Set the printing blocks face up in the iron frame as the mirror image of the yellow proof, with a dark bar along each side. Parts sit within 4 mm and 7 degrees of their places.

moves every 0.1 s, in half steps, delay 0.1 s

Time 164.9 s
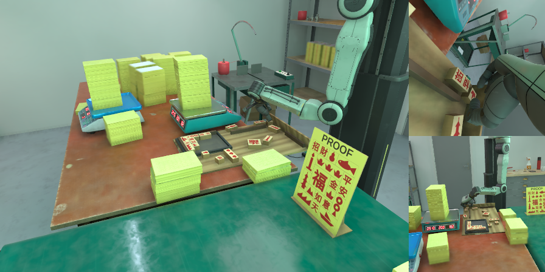C526 R581653606554584507487500599016t523531629i523581631m508553589r487548580e627612522

R509500509
hold
hold
hold
hold
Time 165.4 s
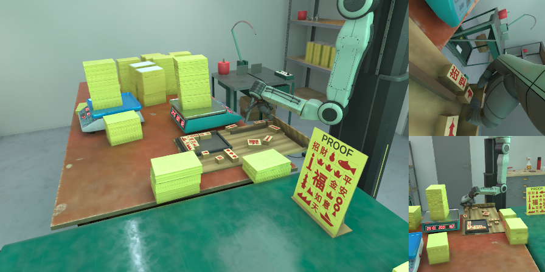C526 R583653607555583508486500599016t523531629i523581631m508553589r487548580e627612522

R501514502
R501528502500498500500
R501528502
R500522500
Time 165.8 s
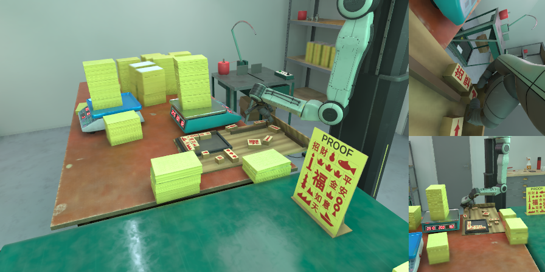C526 R583657608556583508486500599016t523531629i523581631m508553589r487548580e628612522

R500516500
R500512500
hold
R502504499
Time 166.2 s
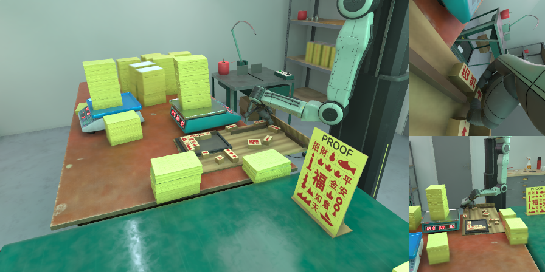C526 R583659608555583508486500599016t521531628i523581631m508553589r487548580e628612522

hold
Rt501503501i500496500
Rt500505501i500494500
Rt500504500
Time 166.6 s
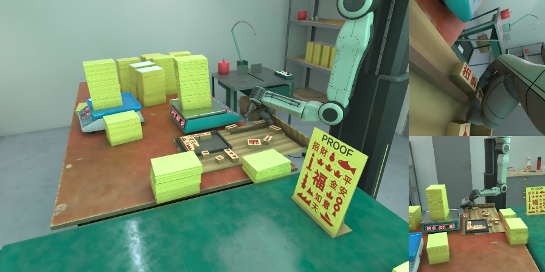C526 R583660608555583508486500599014t522533629i523579631m508553589r487548580e628612521

R500500500t501502498i501497498m500500499r500500499
Rt501506497i501494496m500499496r500500496
Rt501510496i502490495
Ri502491496m500500496r500500496
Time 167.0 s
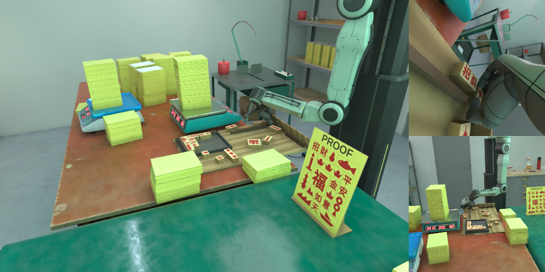C526 R583660608555583508486500599012t523533628i523577630m508552587r487549577e628612521

Rt501511496i502490496m500500496r500500497
Rm500500496r500500497
Rm500500496r500500497
Rm500500496r500501497
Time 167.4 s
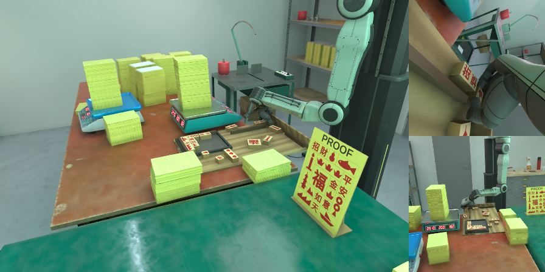C526 R583660608555583508486500599012t522534628i524577630m508552582r487549573e628612521

R500496500m500500496r500501497
R500488500
R500478500m500501498r500501497
R500466500
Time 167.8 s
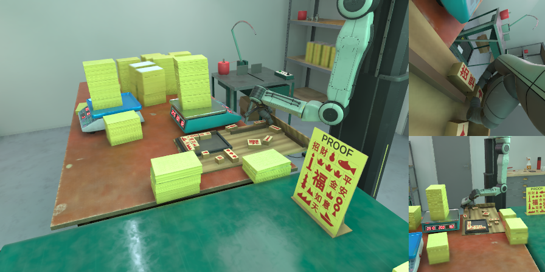C526 R583658608555583508485500599012t522534629i524578630m508552577r487550570e628612521

R486458492500492500500
R460454479503478501500m500501499r499502499
R432464460505464502500
R405484445505450502500
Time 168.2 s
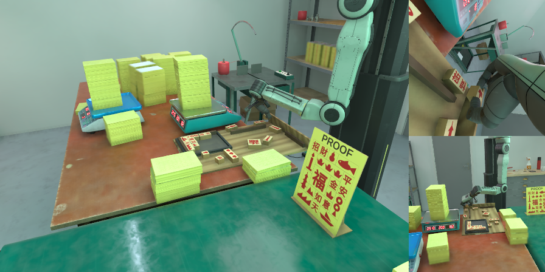C526 R577649605553583516474498597013t522534629i524578630m508554576r486552568e629612521

R391500437506440503500
R386504436507436505500
R388506435506436506500
R389506436504438507500
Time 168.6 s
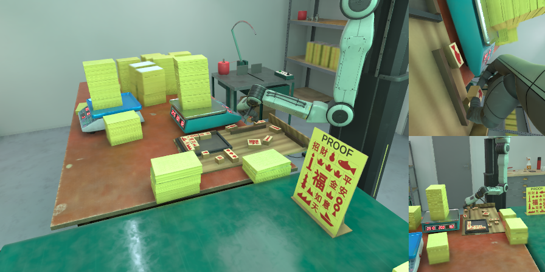C526 R552648592539582542434492575013t522534629i524578630m508554576r486552567e633612518

R387504437503436510500
R387504437501436511500
R391506440501436511500
R389504441501436511500
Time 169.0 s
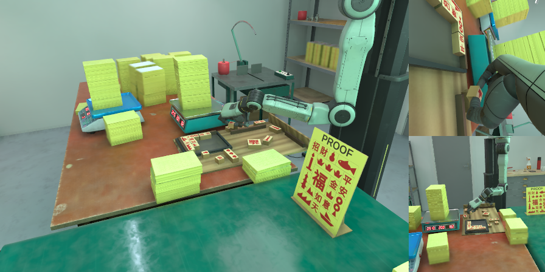C526 R526649579510582557408487536013t522534629i524578630m508554576r486552567e633612518

R394502445499438510500
R404504451499444510500
R411504456497448511500
R421504462496454509500
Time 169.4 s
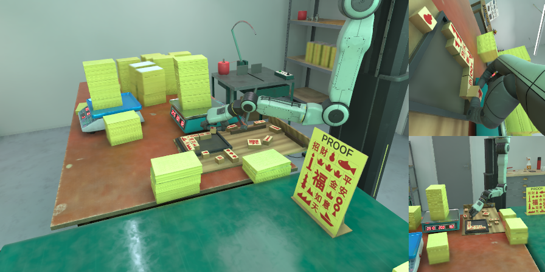C526 R502649567480581556402481493013t522534629i524578630m508554576r486552567e628612520

R432500469497462506500
R452500479497472504500
R471502489497482504500
R488502495
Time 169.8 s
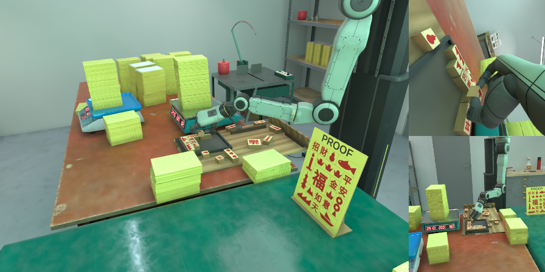C526 R489649560465580548408478469013t522534629i524578630m508554576r486552567e619611522

hold
hold
R500500500
R500502500
R500514500500500504500
